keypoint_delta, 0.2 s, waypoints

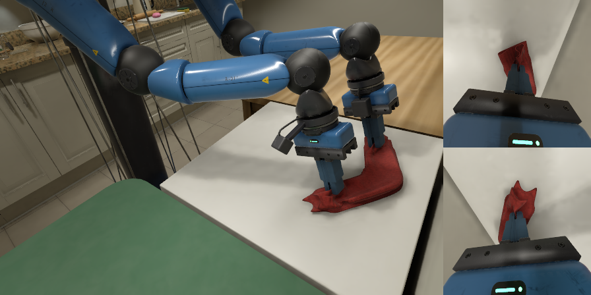R 172 371 367, 23 94 -25, -64 34 69, 3. L 311 371 496, 23 94 -25, 63 -34 -69, 3. Base. Camera 1199, -7 57 82, 99 12 0

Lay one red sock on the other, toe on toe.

R500500501514492485488507513 L500501500513492486486506515 B499500500
